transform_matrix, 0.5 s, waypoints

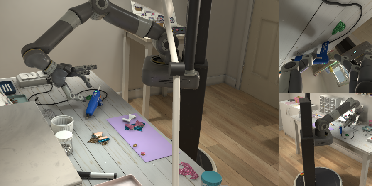R 413 322 832, -72 -25 -64, -15 -86 49, 56, tips 0 -41 175, 30 121 160, 0 38 178, -30 125 157. Base. Camera 74 1805 1478, 5 -92 -39, -100 -8 4
matrix: 0.674 -0.146 -0.724 0.413 -0.452 -0.857 -0.248 0.322 -0.584 0.495 -0.643 0.832; gripper: 0.056; thumb: 0.000 -0.041 0.175; index: 0.030 0.121 0.160; middle: 0.000 0.038 0.178; ring: -0.030 0.125 0.157
base: 0.000 0.000 0.000

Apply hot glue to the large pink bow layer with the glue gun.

matrix: 0.827 0.463 -0.320 0.407 0.292 -0.839 -0.459 0.342 -0.481 0.286 -0.829 0.866; gripper: 0.057; thumb: 0.000 -0.042 0.175; index: 0.030 0.126 0.156; middle: 0.000 0.039 0.178; ring: -0.030 0.124 0.157
base: 0.000 0.000 0.001
